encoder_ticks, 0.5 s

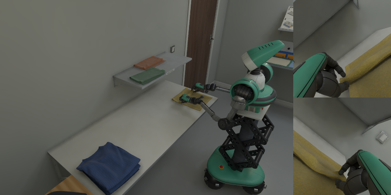R joints 14 16 -21 97 -16 -29 35, 615 -141 32, 60 5 -80, 79 9 61, 4, tips 14 32 123, 16 58 125, 6 44 71, -10 41 62, -21 40 56. L joints 12 12 -21 99 -22 -30 37, 601 117 35, 61 -6 -79, -79 7 -61, 4, tips 16 -33 124, 16 -59 126, 7 -44 71, -10 -41 61, -21 -39 56. Torso joints 261. Base. Camera -263 1669 1170, 55 -65 -53, -77 -64 -2
2213,2235,1805,3148,1866,1717,2443,4,14,32,123,16,58,125,6,44,71,-10,41,62,-21,40,56,2182,2190,1804,3177,1799,1702,2465,4,16,-33,124,16,-59,126,7,-44,71,-10,-41,61,-21,-39,56,261,0,0,2048

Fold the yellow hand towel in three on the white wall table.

2208,2239,1805,3162,1870,1709,2441,15,15,25,124,15,68,125,6,44,73,-10,40,66,-21,39,60,2175,2194,1803,3194,1803,1693,2462,15,15,-26,124,15,-68,125,7,-44,74,-10,-40,65,-21,-39,59,261,0,0,2048
